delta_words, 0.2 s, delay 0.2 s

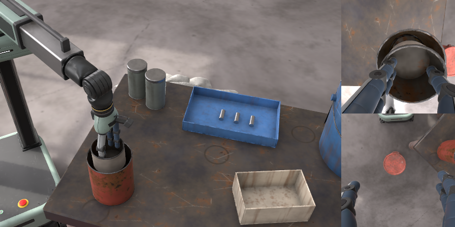R -464 659 603, 0 100 0, 87 0 49, 126, tips 0 -75 146, 12 74 147, -12 74 147. L -157 891 799, 7 100 5, -35 7 -93, 52, tips 0 59 150, 12 -10 156, -12 -11 156. Camera 1813, 2 69 73, 100 -3 0

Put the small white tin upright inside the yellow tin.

L down 64 tipaway 0 open 30t500518494i500489502m500488502
